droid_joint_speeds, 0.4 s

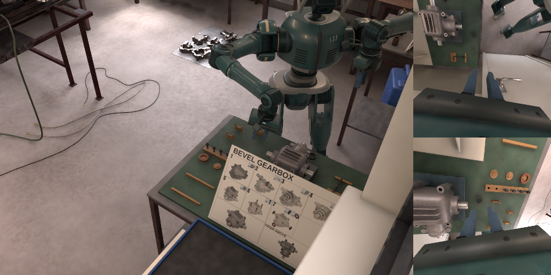R joints 108 41 -107 81 -78 96 55, 516 -276 1057, -9 -13 -99, -29 -95 15, 25. L joints 135 20 -107 78 -49 99 -81, 448 81 1259, 0 -1 -100, -70 71 -1, 22. Torso joints 427. Base. Camera 1663 -472 2157, -72 0 -69, 1 100 -1

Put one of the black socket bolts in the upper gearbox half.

[0.00, 0.34, 0.07, 0.24, -0.10, -0.01, -1.37, 0.77, 0.00, 0.00, 0.00, 0.00, 0.00, 0.00, 0.00, 0.80, 0.000, 0.000, 0.000, 0.000]
